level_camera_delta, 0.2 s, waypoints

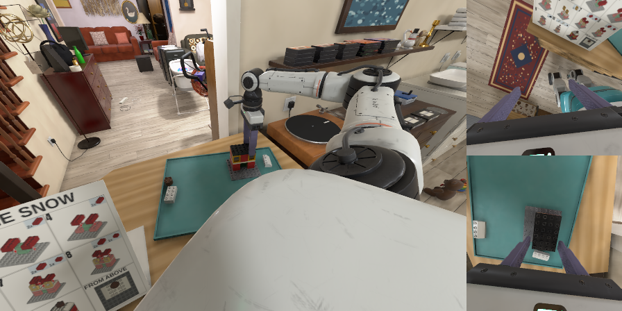R 65 422 558, 1 100 -1, -20 1 98, 73. L -301 150 -210, 0 100 0, 50 0 87, 128. Base. Head -60 40. Camera 532, 0 65 76, 100 0 0

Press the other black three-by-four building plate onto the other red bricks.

R500500500500500500505 L500501500 B500500500 E500500
